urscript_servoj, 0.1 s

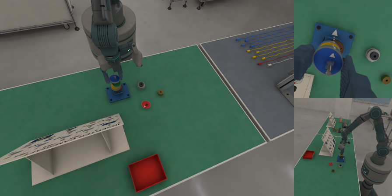R joints 30 23 120 9 39 -19, 429 -205 144, 2 10 -100, 30 95 10, 48. Torso joints 204. Base. Camera 828 -401 746, -33 34 -88, 62 78 7
servoj([0.5261, 0.4002, 2.0976, 0.1490, 0.6757, -0.3394])
rq_move(119)
set_torso([0.204])
set_base([0.000, 0.000, 0.0000])

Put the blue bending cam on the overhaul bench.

servoj([0.5261, 0.3341, 2.0709, 0.1338, 0.7664, -0.3193])
rq_move(147)
set_base([0.000, 0.000, 0.0001])
